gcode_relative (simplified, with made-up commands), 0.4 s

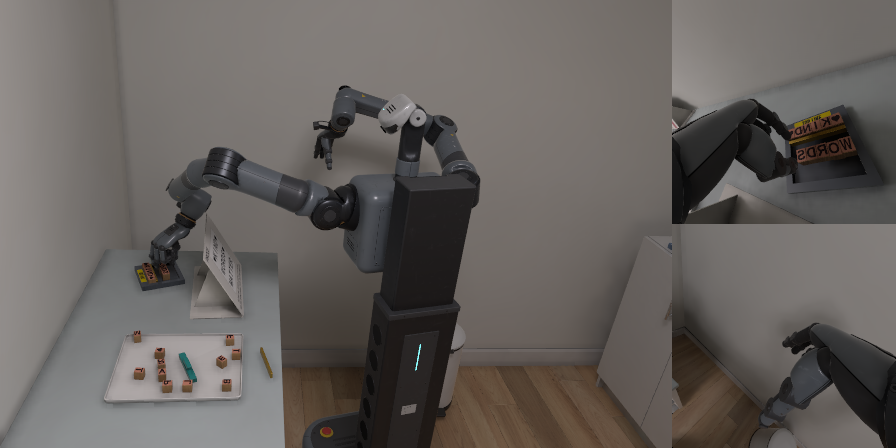R 498 86 331, 0 0 -100, 100 0 0, 96, tips 17 -13 122, 29 106 123, 6 107 125, -18 107 121. L 338 633 68, 1 2 -100, 45 -89 -1, 16, tips 17 -24 124, 26 -69 125, 6 -44 72, -13 -40 64. Base. Camera -1256 693 959, 85 -32 -42, -32 -94 8

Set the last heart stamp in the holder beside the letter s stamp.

T2 G91 G1 X-86.2 Y11.1 Z13.1 A-0.3 B0.0 C34.8 S16.5
T2 M100 (middle) 0.0 0.0 1.1
